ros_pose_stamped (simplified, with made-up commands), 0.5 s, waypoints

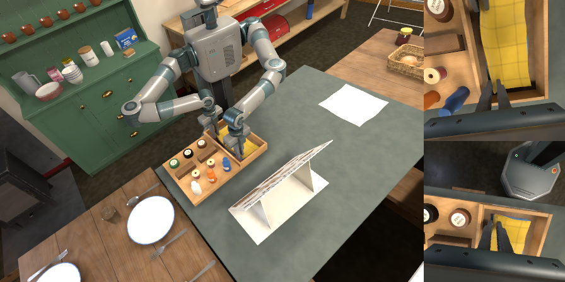R 426 -248 40, 0 1 -100, -19 98 0, 13. L 620 -209 41, 0 0 -100, -19 98 0, 13. Base. Camera 1270 -488 985, -64 16 -75, 44 88 -19
right_pose: {position: {x: 0.4261, y: -0.2480, z: 0.0405}, orientation: {x: -0.094, y: 0.996, z: 0.003, w: 0.002}}
right_gripper: {position: 0.0132}
left_pose: {position: {x: 0.6197, y: -0.2088, z: 0.0411}, orientation: {x: 0.094, y: -0.996, z: 0.002, w: 0.001}}
left_gripper: {position: 0.0131}
base: {forward: 0.0000, left: 0.0000, turn_left: 0.000}

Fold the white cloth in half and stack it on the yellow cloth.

right_pose: {position: {x: 0.4271, y: -0.2492, z: 0.0422}, orientation: {x: -0.094, y: 0.996, z: 0.002, w: 0.000}}
right_gripper: {position: 0.0168}
left_pose: {position: {x: 0.6197, y: -0.2106, z: 0.0432}, orientation: {x: 0.094, y: -0.996, z: 0.002, w: 0.001}}
left_gripper: {position: 0.0237}
